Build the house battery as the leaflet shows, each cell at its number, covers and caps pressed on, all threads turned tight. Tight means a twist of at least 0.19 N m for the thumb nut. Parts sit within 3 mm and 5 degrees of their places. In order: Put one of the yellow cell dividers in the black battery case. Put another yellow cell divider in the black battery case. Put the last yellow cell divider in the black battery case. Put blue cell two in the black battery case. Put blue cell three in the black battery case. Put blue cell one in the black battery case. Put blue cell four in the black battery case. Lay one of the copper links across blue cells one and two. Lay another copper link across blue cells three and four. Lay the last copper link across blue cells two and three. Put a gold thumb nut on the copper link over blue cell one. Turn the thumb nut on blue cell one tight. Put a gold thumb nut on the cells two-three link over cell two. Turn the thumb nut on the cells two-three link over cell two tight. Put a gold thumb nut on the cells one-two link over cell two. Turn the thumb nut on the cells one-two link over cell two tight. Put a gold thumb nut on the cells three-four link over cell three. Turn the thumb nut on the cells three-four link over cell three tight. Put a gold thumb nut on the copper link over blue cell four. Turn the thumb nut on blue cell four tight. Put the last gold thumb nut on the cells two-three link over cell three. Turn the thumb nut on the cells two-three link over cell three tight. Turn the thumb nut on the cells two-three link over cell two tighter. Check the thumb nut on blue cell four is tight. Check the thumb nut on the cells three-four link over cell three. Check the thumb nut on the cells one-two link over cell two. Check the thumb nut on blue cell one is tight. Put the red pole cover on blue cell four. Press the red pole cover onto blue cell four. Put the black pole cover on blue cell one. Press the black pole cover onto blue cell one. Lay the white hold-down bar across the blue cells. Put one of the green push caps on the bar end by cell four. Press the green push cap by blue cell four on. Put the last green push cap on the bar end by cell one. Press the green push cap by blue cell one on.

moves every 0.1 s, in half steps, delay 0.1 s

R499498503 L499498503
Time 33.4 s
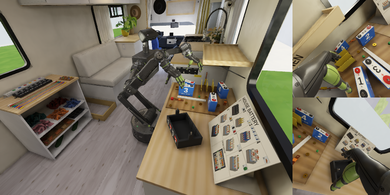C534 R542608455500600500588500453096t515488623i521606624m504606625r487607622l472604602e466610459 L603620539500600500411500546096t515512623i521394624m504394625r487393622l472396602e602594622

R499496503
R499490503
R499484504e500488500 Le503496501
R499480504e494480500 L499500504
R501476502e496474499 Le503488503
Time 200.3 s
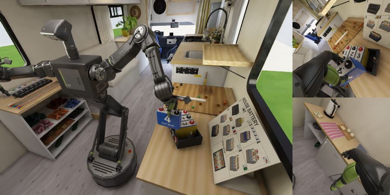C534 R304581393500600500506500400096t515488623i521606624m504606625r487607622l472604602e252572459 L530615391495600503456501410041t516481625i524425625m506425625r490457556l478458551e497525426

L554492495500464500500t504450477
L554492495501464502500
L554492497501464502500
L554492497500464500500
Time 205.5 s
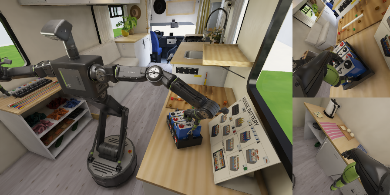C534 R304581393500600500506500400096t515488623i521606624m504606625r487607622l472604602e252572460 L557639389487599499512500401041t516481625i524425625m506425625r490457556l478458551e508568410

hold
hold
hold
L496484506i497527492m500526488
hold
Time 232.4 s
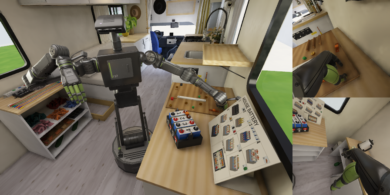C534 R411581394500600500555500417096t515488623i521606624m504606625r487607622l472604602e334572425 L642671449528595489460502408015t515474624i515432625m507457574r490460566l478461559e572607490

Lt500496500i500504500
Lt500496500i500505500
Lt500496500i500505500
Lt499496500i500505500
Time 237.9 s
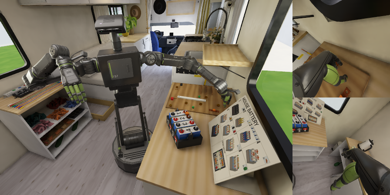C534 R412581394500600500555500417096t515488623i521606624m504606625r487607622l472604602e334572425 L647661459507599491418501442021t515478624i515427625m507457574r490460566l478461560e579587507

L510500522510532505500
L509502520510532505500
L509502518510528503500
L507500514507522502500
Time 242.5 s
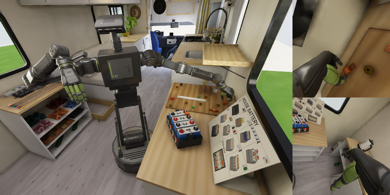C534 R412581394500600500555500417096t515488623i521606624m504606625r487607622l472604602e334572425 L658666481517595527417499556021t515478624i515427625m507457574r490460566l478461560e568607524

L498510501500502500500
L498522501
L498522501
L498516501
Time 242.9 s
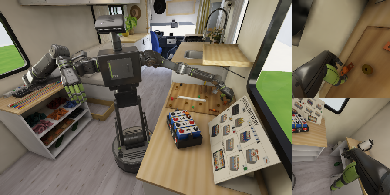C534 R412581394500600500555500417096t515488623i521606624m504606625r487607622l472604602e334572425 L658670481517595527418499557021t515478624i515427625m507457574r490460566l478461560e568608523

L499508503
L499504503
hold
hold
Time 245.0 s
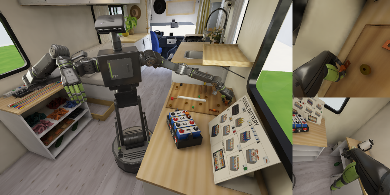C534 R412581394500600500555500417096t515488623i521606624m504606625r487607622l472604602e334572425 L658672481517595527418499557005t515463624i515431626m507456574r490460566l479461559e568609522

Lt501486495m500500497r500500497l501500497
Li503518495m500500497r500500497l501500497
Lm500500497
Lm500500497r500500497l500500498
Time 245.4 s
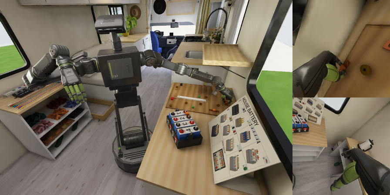C534 R412581394500600500555500417096t515488623i521606624m504606625r487607622l472604602e334572425 L658672481518595527418499557003t516461623i515431625m507456570r491460562l480461555e568609522

L494494502m500500497r500500497l500500498
L490472502500502500500
L480448497500506500500t501488496m500500497r499499497l500499498
L449444489500520500500t500490497i502516496m500500497
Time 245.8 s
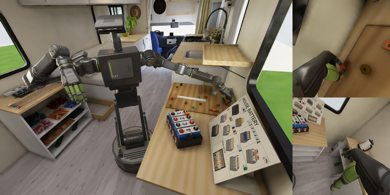C534 R412581394500600500555500417096t515488623i521606624m504606625r487607622l472604602e334572425 L657668481518595527418499558003t515462624i515432625m507456566r491460559l479461553e567608525

L417458483500532500500t501491497i502513497e471496566
L403468480500536500500t501488495i502514496m500499498r500499499l500499499e463500567
L401474479500538500500t502485495i502515496e464502558
L401480479500538500500t502484494r500498499e463502552
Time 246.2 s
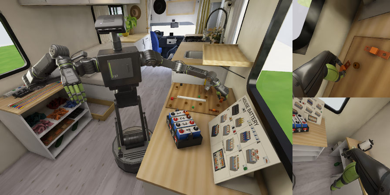C534 R411581394500600500555500417096t515488623i521606624m504606625r487607622l472604602e334572425 L641660477524595522433499574004t515463624i515433625m507456563r490459557l478459552e560608539

L401482479499538503500l500499499e465502545
L400478477499540503500e459518534
L403478478500540500500e458524526
L403478478500538500500e458528519
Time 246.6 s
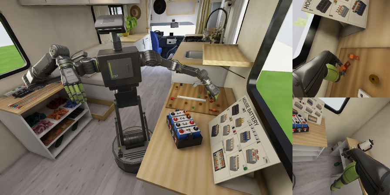C534 R412581394500600500555500417096t515488623i521606624m504606625r487607622l472604602e334572425 L623656472528595516454499589004t515463624i515433625m507455563r490458556l478458551e553609546

L401480479499538503500e464518519
L403480478499538503500e468518516
L403480478500538500500e470518511
L406480477500538500500e480508509
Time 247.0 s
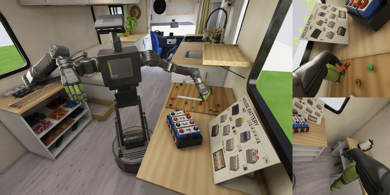C534 R412581394500600500555500417096t515488623i521606624m504606625r487607622l472604602e334572425 L602652467531595508481499598004t515463624i515433625m507455563r490457556l478458551e545614550

L416480473501538502500
L435482468499540503500
L461482463498538501500
L482480456500538500500t502488496i502513496
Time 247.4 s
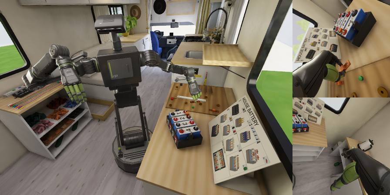C534 R411581394500600500555500417096t515488623i521606624m504606625r487607622l472604602e334572425 L585648461532595498509498600004t515463624i515433625m507455563r490457556l478458551e543614552

L497480452501538502500t502493498i501508498
L505480449501538502500t502494498i501506498
L506480451498538501500i501507498
L506478451498538501500t501493498l500500501
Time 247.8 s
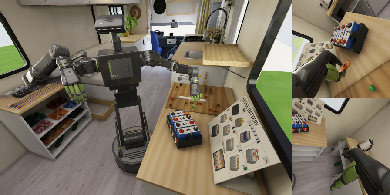C534 R412581394500600500555500417096t515488623i521606624m504606625r487607622l472604602e334572425 L583645450529595490537498593005t516464624i515433625m507455563r490457556l478458551e555609544

L504480452500536500500t501491497i501509498
L504478452500536500500t501493498i501506499
L504480452500538500500t500492497i501508498
L506480451500538500500t500493498i501507499
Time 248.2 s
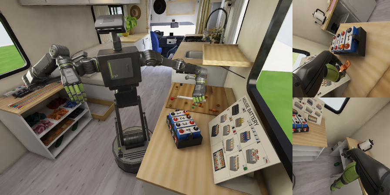C534 R412581394500600500555500417096t515488623i521606624m504606625r487607622l472604602e334572425 L585640437524595481565499576005t516464624i515433625m507455563r490457556l478458551e568601530

L506480451500538500500t500491497i501509498l501500500
L504480452498536501500t501489497i501511498
L504478452498536501500t502488496i502513497
L503480461500532500500t502486495i502514496e530408442
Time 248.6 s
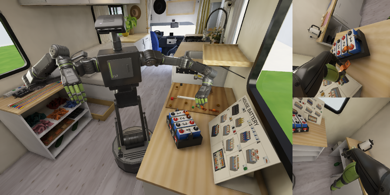C534 R412581394500600500555500417096t515488623i521606624m504606625r487607622l472604602e334572425 L586637426517595475584500555004t515463624i515433625m507455563r490457556l478458551e577588516

L504484469500524500500t502485494i503516495e521394448
L501490485498512501500e511434466
L499494496497504499500t501486495i502513496
L497498503t501491497i501508498r500499499l500500499
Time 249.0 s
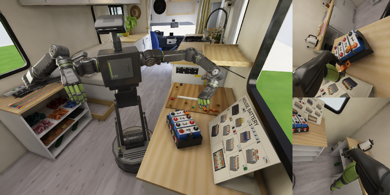C534 R411581394500600500555500417096t515488623i521606624m504606625r487607622l472604602e334572425 L587634420513595473591499542004t516463624i516434625m507455563r490457556l478458551e580574509

Lt501494499i501505499
Li501506499r499500500 B500500499
Lr500500501l500501501 B497501490
B492503473
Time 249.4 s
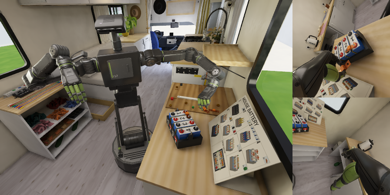C534 R411581394500600500555500417096t515488623i521606624m504606625r487607622l472604602e333572427 L587634419513595472591499541005t516464624i516433625m507455563r490457556l478458550e580574508

L495496504500500500500 B488505455
B484507443
B483507440
B484506442
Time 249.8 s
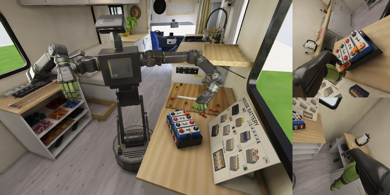C534 R398581406500600500543500410096t515488623i521606624m504606625r487607622l472604602e325572453 L576634406509595471596499528005t516464624i515433625m507455563r490457557l478459551e582575494

L503500501 B487505453
B492503469
B497501487
hold
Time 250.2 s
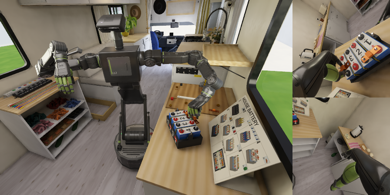C534 R389580418500600500532500405096t515488623i521606624m504606625r487607622l472604602e322572468 L565634397506595470599499516005t516464624i515433625m507455563r490457557l478459551e581573484

hold
hold
hold
hold
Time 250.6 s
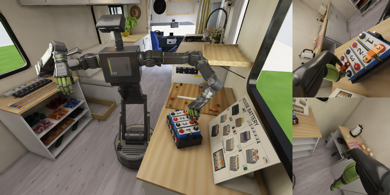C534 R388581417500600500531500405096t515488623i521606624m504606625r487607622l472604602e322572468 L564634396506595470599499516005t516464624i515433625m507455563r490457557l478459551e581574484

hold
hold
hold
L504518505500506500500
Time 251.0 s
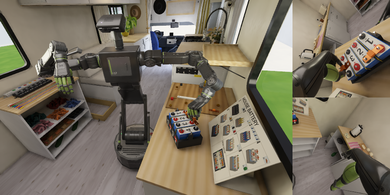C534 R388581418500600500531500405096t515488623i521606624m504606625r487607622l472604602e322572468 L564634396506595470599499516005t516464624i515433625m507455563r490457557l478459551e581574484

L511538507500512500500
L510532505499510498500
L503512501
hold
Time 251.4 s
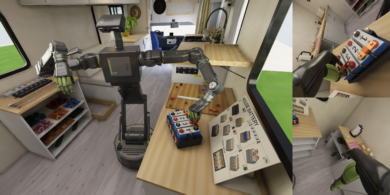C534 R388581417500600500531500405096t515488623i521606624m504606625r487607622l472604602e322572468 L566641397504595470600498509005t516464624i515433625m507455563r490457557l478459551e580567479

L499498503
hold
hold
L497496503498500501500
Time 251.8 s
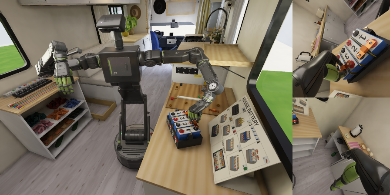C534 R388581418500600500531500405096t515488623i521606624m504606625r487607622l472604602e322572468 L566641397504595469600498510005t516464624i515433625m507455563r490457557l478459551e580567479

L497498503494502500500
L495500504489502498500
L496500501
L496500501
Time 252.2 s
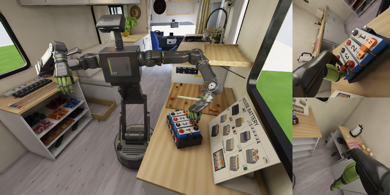C534 R388581417500600500531500405096t515488623i521606624m504606625r487607622l472604602e322572468 L566641396505593464600498509005t516464624i515433625m507455563r490457557l478459551e581572483

L499502503
L497506503500502500500
L499506503
L499506503
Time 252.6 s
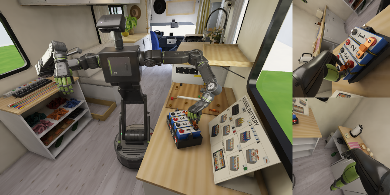C534 R388581417500600500531500405096t515488623i521606624m504606625r487607622l472604602e322572468 L566643396505593464600498508005t516464624i515433625m507455563r490457557l478459551e581570481

L499506503
L498506501
L498504501
L498504501
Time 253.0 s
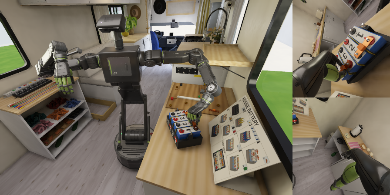C534 R388581418500600500531500405096t515488623i521606624m504606625r487607622l472604602e322572468 L566644396505593464600498508005t516464624i515433625m507455563r490457557l478459551e581569480

hold
Lt501492497
Lt502490497i501509498
Lt502489496i501511497
L499500503t501491497i501509498
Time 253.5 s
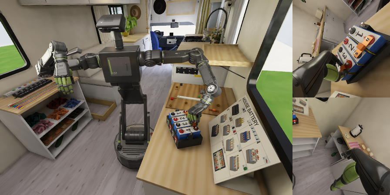C534 R388581418500600500531500405096t515488623i521606624m504606625r487607622l472604602e322572468 L566645396505593464600498508005t516464624i515433625m507455563r490457557l478459551e581568479

Lt500497499i500503499
Lt500501500i500498500
Lt500503500i500496500
Lt500505500i500495500
Lt500513500i500494500m500501505r500502504l500500501
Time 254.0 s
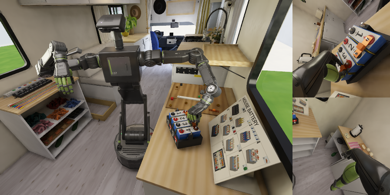C534 R388581417500600500531500405096t515488623i521606624m504606625r487607622l472604602e322572468 L566645396505593464600498508007t516465624i515431625m507455563r490457557l478459551e581568479

Lt499510500i500499500m500502507r500501504l501502506
Li500502500m500502508r500502506l501502505
Lm499500506r500500504l500501502
Lm499499504r500500502l500500502
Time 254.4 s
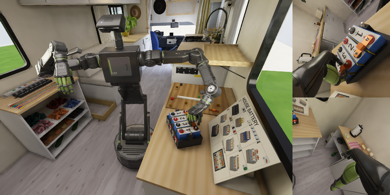C534 R388581418500600500531500405096t515488623i521606624m504606625r487607622l472604602e322572468 L566645396505593464600498508018t515476624i515429625m507457571r490459562l478461556e581568479

Lm500500502r500500502
Lm500500502l501501503
L499494503r500500502l501500502
L499490503m500499501r500501501
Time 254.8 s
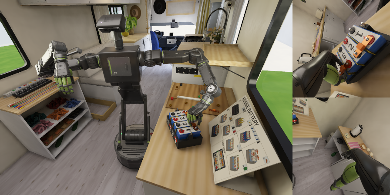C534 R388581417500600500531500405096t515488623i521606624m504606625r487607622l472604602e322572468 L566645396505593464600498508018t515477624i515429625m506457574r490459565l479461559e581569479

L499482503r500501501
L499452503
L496428501
L497446503
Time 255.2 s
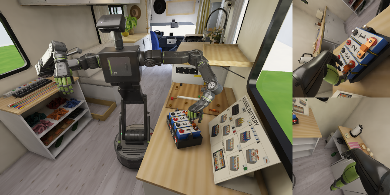C534 R388581417500600500531500405096t515488623i521606624m504606625r487607622l472604602e322572468 L566636396504593464600498508019t515477624i515429625m506456574r490460566l479461559e581575484

hold
L499496503
hold
L501498504500498500500t500502500i500499500
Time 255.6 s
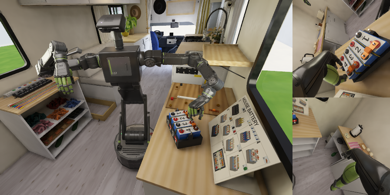C534 R388581417500600500531500405096t515488623i521606624m504606625r487607622l472604602e322572468 L566634396504593464600498508019t515477624i515429625m506456574r490460566l479461559e581576485

L518506519498492501500
L538514540496484499500i500499500
L559522557496476499500
L576524568496470499500e480572573
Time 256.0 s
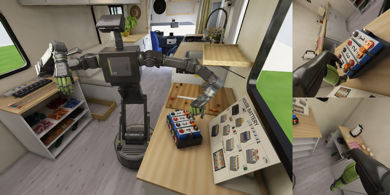C534 R388581417500600500531500405096t515488623i521606624m504606625r487607622l472604602e322572468 L572637402507593463599499517021t515478624i515428625m506456574r490460566l479461559e580589491

L579526571496468499500e477554572
L579526571497468497500e476544568
L576526570497470497500e475536560
L576526570497470497500e476530556
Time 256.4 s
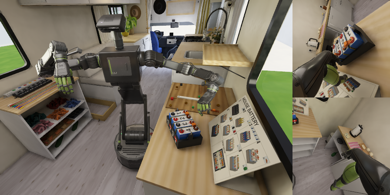C534 R388581418500600500531500405096t515488623i521606624m504606625r487607622l472604602e322572468 L592644420518591464591499542021t515478624i515428625m506456574r490460566l479461559e574605510

L576526568497470497500e477524547
L578528568497468497500e477520542
L578526568496468495500e478516538
L578526568496470495500e480514533
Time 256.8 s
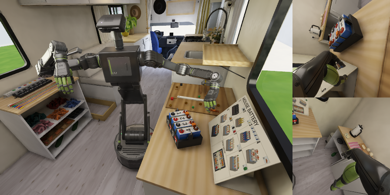C534 R388581418500600500531500405096t515488623i521606624m504606625r487607622l472604602e322572468 L609650436528590466578499562021t515478624i515428625m506456574r490460566l479461559e568609519

L576526568497470497500e484510525
L576526568497468497500e486510520
L578526568496468495500e490508514
L578528568496470495500
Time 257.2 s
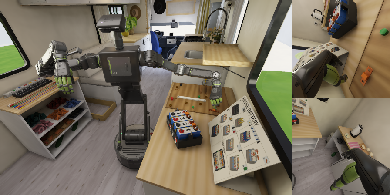C534 R388581418500600500531500405096t515488623i521606624m504606625r487607622l472604602e322572468 L624656449536589471564499577021t515478624i515428625m506456574r490460566l479461559e566611523

L578526568498470494500
L577526566498468494500
L577526566498468494500
L576524564498470494500
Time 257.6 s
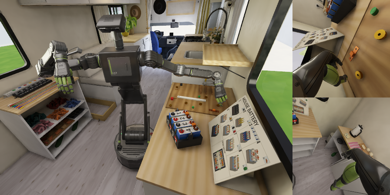C534 R388581418500600500531500405096t515488623i521606624m504606625r487607622l472604602e322572468 L644663467546587480542499591021t515478624i515428625m506456574r490460566l479461559e566612522

L567520555499474496500
L552514543501478496500
L527506522501488496500
hold
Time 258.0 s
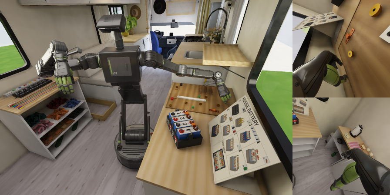C534 R389581418500600500531500405096t515488623i521606624m504606625r487607622l472604602e322572468 L655667477550585486528499596021t515478624i515428625m506456574r490460566l479461559e569610517

hold
hold
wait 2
L499498498
hold
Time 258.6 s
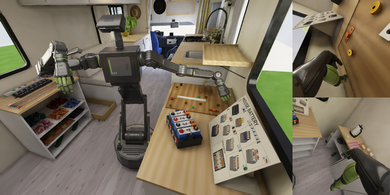C534 R388581418500600500531500405096t515488623i521606624m504606625r487607622l472604602e322572468 L655667477551585486527499596021t515478624i515428625m506456574r490460566l479461559e569611517

L499496498
hold
hold
hold
L481496490503502509500
